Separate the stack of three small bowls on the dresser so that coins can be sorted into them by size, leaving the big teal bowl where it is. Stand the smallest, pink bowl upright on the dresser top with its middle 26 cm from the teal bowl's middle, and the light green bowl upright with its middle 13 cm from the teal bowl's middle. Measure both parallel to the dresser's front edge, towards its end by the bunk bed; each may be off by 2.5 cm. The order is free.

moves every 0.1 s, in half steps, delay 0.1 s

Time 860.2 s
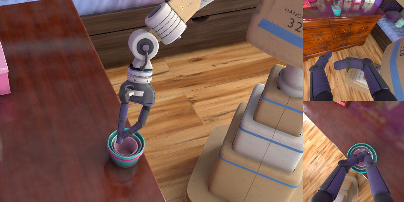C547 R516732434496586449412522543000t500521639i500532658e553675517 L653699470421560513499478597020t500472604i500435647e751686452

Rt500511490 Lt500500502
Rt500510491i500487498
Rt500512490
Rt500510492i500488498
Rt500511491i500487498 Lt500500498
Rt500509492i500487499
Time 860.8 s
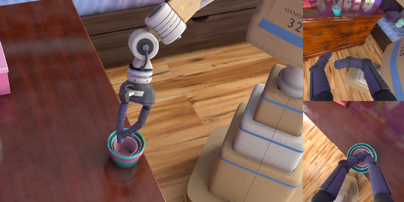C547 R516732434496586449412522543000t500523638i500531657e553675517 L653699470421560513499478597020t500472603i500435647e751686452

Rt500510491i500485498 Lt500500498
Rt500509492i500487499
Rt500508493i500484499 Lt500500501
Rt500508492i500487500
Rt500509491i500485499 Lt500500502
Rt500510490i500486500
Rt500512488i500487499
Rt500509492
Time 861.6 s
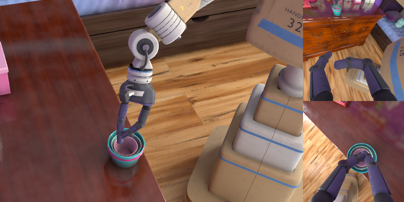C547 R516732434496586449412522543000t500523638i500533658e553675517 L653699470421560513499478597020t500472605i500435647e751686452

Ri500486499 Lt500500498
Rt500510491i500487498
Rt500508493
Rt500510492i500487498
Rt500508493i500485498
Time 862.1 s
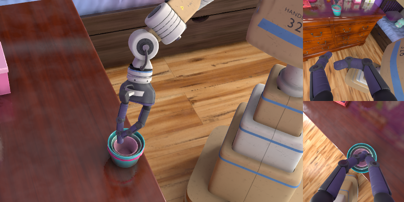C547 R516732434496586449412522543000t500524637i500531657e553675517 L653699470421560513499478597020t500472604i500435647e751686452

Rt500510491i500487499 Lt500500501
Rt500508492i500484498 Lt500500502
Rt500509491i500487500
Rt500509492i500484499
Rt500504496i500485499
Rt500489502i500483499
Rt500489502i500483499 Lt500500498
Rt500490502i500485499
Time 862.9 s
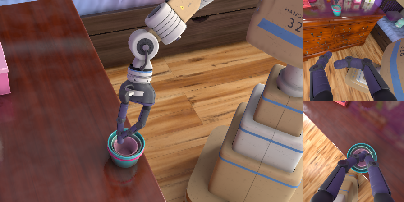C547 R516732434496586449412522543000t500516639i500526657e553675517 L653699470421560513499478597020t500472605i500435647e751686452

Rt500491502i500489499 Lt500500498
Rt500491502
Rt500492502i500493499 Lt500500501
Rt500492501i500494499
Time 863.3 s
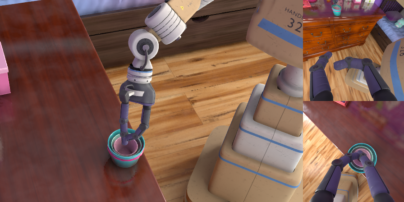C547 R516732434496586449412522543000t500504642i500516657e553675517 L653699470421560513499478597020t500472602i500435647e751686452

Rt500493501
Rt500493501 Lt500500502
Rt500493501
Rt500488503
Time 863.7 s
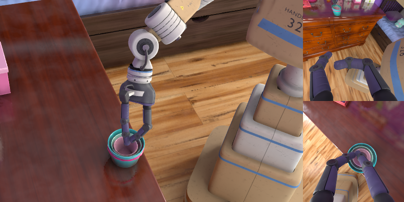C547 R516732434496586449412522543000t500496644i500511656e553675517 L653699470421560513499478597020t500472604i500435647e751686452

Rt500487504i500499500
Rt500487503 Lt500500498
Rt500489502 Lt500500497
Rt500490501 Lt500500498
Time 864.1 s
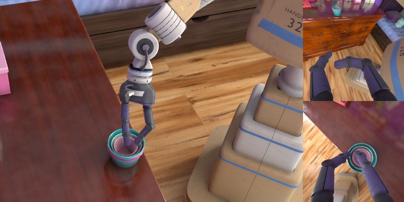C547 R516732434496586449412522543014t500480647i500511656e553675517 L653699470421560513499478597020t500472604i500435647e751686452

Rt500490500
Rt500490500
Rt500489500 Lt500500501
R504500507t500489499 Lt500500502
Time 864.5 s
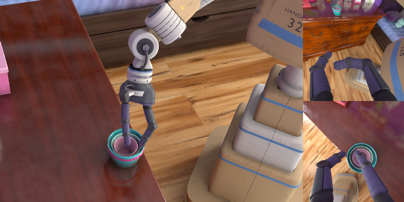C547 R516732434496586449412522543026t500468648i500510656e553675517 L653699470421560513499478597020t500472603i500435647e751686452

R505506516498510497500t500490499 Lt500500502
R508508525495522491500t500490499
R510504532494526490500t500491499
R510506529494526490500e455498550
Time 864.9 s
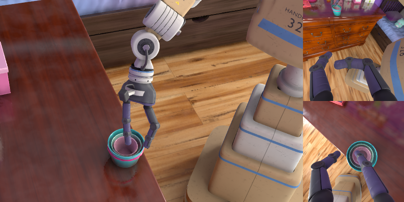C547 R516733437494585447418526551039t500455647i500510656e544673526 L653699469421560513499477597020t500472605i500435647e751686452

R508524514496516493500e479512519 Lt500500498
R503544498499506498500
R500554488
R503550486
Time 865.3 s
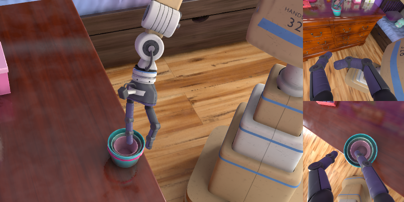C547 R517741438491584446425530559044t500450646i500510656e541678528 L653699470421560513499478597020t500471603i500435647e751686452

R507528491
R509508495 Lt500500501
R508498498 Lt500500502
hold
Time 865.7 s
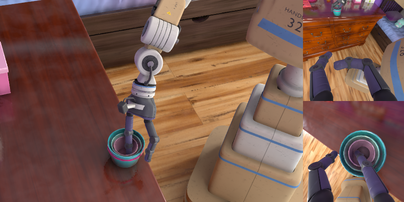C547 R518746436492584446425530559044t500450646i500510656e543680526 L653699470421560513499478597020t500471604i500435647e751686452

hold
hold
hold
Lt500500498
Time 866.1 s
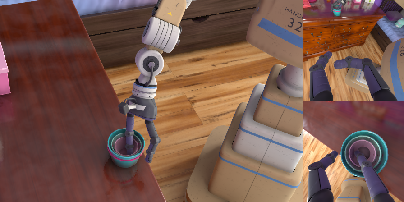C547 R518746435492584446425530559044t500450646i500510656e543680526 L653699470421560513499478597020t500471605i500435647e751686452

R502496503 Lt500500497
R501496502
R501496502
Lt500500501
hold
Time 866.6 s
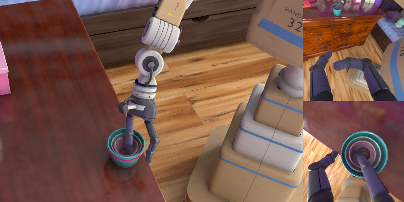C547 R518746435492584446425530559044t500450646i500510656e543680525 L653699470421560513499478597020t500471603i500435647e751686452

Lt500500502
R504496502 Lt500500502
R504496500
R506496499
R509492499
R507488500 Lt500500499
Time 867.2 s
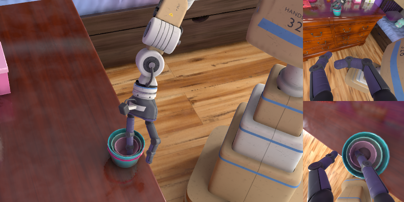C547 R518746434491584446425530559045t500450646i500512656e544680525 L653699470421560513499478597020t500471605i500435647e751686452

R506488499i500498499 Lt500500498
R506488499
R507488500
R507490500 Lt500500501
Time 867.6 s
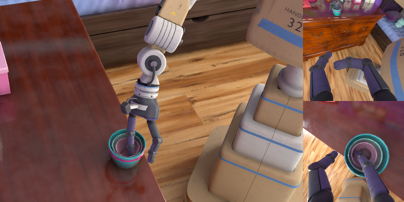C547 R519744433492584446425530559045t500450646i500511656e545679524 L653699470421560513499478597020t500471603i500435647e751686452

hold
Lt500500502
hold
hold
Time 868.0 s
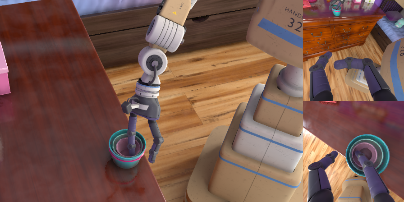C547 R520743433491584446425530559045t500450646i500511656e545679523 L653699470421560513499478597020t500471605i500435647e751686452

R498496508
R496492512 Lt500500498
R493476516
R492456519
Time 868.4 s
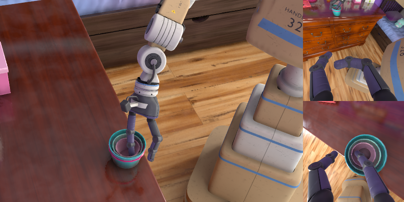C547 R518741434491584446425530559043t500450646i500510655e544677525 L653699470421560513499478597020t500471604i500435647e751686452

R496438521
R500430523
R501452518 Lt500500501
hold
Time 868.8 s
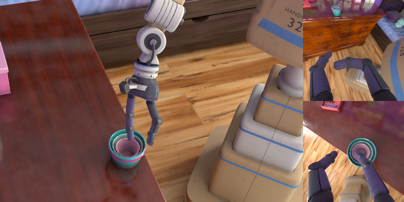C547 R517729438491584446425530559043t500450646i500510655e543670528 L653699470421560513499478597020t500471603i500435647e751686452

R502496503 Lt500500502
hold
Ri500509500
Lt500500498
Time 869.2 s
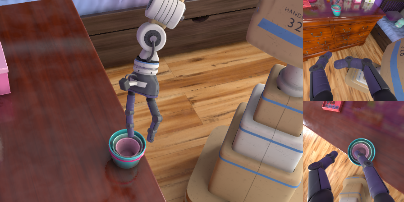C547 R517729438492584446425530559044t500450646i500511655e543670528 L653699470421560513499477597020t500471605i500435647e751686452

Ri500509500
Ri500505499
Ri500501498
Ri500498498 Lt500500501
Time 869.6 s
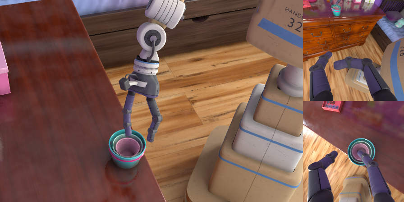C547 R517729438492584446425530559052t500450646i500519654e543670528 L653699470421560513499478597020t500471603i500435647e751686452

Ri500495497
Ri500494497 Lt500500502
Ri500494497 Lt500500501
Ri500494496
Ri500494496 Lt500500498
Ri500494496
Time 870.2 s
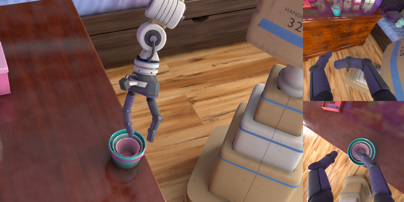C547 R517729438492584446425530559040t500450646i500507647e543670528 L653699470421560513499478597020t500471604i500435647e751686452

Ri500494496
Ri500493493
Lt500500501
Ri500497497 Lt500500502
hold
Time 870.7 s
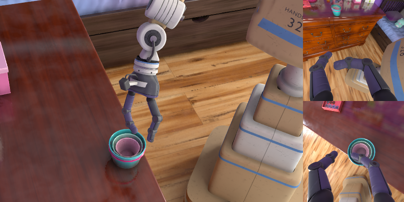C547 R517729438492584446425530559033t500450646i500499640e543670528 L653699470421560513499478597020t500471605i500435647e751686452

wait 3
Lt500500498
Lt500501497
hold
hold
Lt500500501
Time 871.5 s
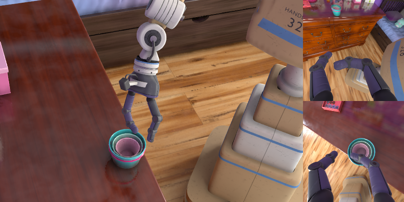C547 R517729438492584446425530559033t500450646i500499641e543670528 L653699470421560513499478597020t500472604i500435647e751686452

hold
Lt500499502
hold
Lt500499502
Lt500500501
Lt500501498
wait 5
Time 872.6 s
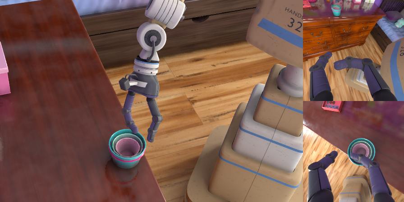C547 R517729438492584446425530559033t500450646i500499641e543670528 L653699470421560513499478597020t500472603i500435647e751686452

Lt500499501
Lt500499502
hold
Lt500500501
Lt500500498
Lt500501498
Rt500521500i500522506
Ri500533506
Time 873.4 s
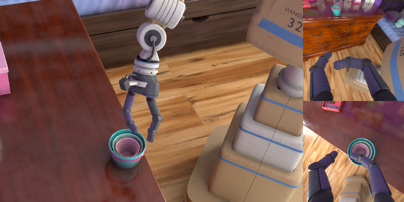C547 R517729438492584446425530559032t500451646i500500641e543670528 L653699470421560513499478597020t500472603i500435647e751686452

hold
Ri500517501 Lt500499501
hold
Lt500499502
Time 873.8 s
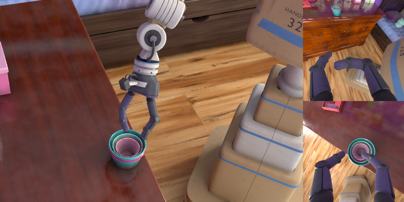C547 R517729438492584446425530559044t500471646i500531647e543670528 L653699470421560513499478597020t500472603i500435647e751686452

hold
Lt500500501
Lt500501498
hold
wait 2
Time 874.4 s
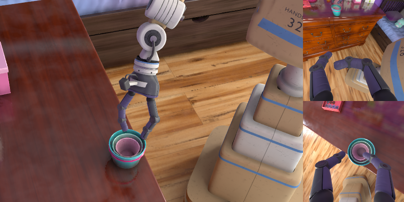C547 R517729438492584446425530559045t500471646i500532647e543670528 L653699470421560513499478597021t500472603i500435647e751686452

hold
R498506501505490509500 Lt500500501
R494514501513480518500
R493516500516476523500 Lt500499502
R495514499516476523500
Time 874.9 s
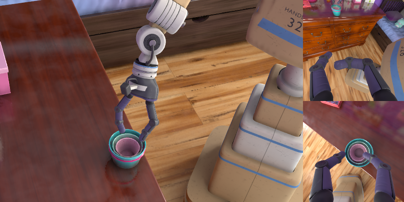C547 R516732438489587451415517550045t500471646i500532647e549671522 L653699470421560513499478597020t500472604i500435647e751686452

R494514501516478523500
R495514503515478521500 Lt500500498
R498508504508486514500
Lt500501498
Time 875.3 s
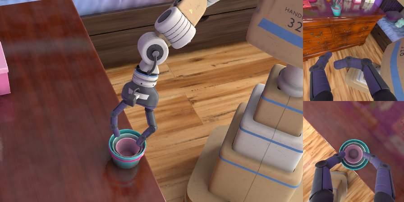C547 R514735437483589458407500538045t500471646i500532647e556674515 L653699469421560513499478597020t500471603i500435647e751686452

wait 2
Lt500500501
hold
Lt500499502
R505500509
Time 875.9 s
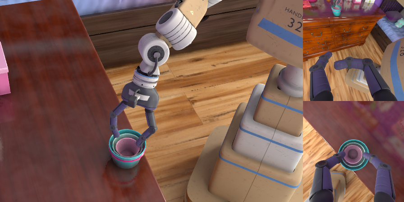C547 R514735437483589458408500538045t500471646i500532647e556674516 L653699469421560513499478597020t500471604i500435647e751686452

hold
R502498508
Lt500501498
hold
Rt500502500i500499500
hold
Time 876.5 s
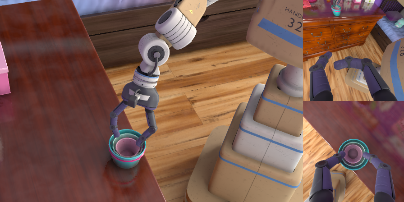C547 R514735437483589458408500538043t500472646i500532647e555673516 L653699470421560513499478597020t500472603i500435647e751686452

hold
Lt500500501
hold
Lt500499502
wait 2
Lt500500498
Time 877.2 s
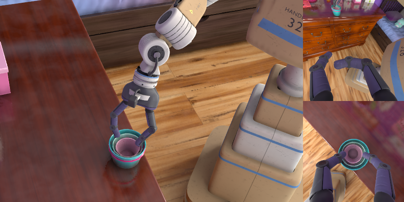C547 R514735437483589458408500538042t500473646i500532647e555673516 L653699470421560513499478597020t500472603i500435647e751686452

Lt500501498
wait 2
R502510503
R502520503 Lt500500501
R502522503
R500514504 Lt500499502
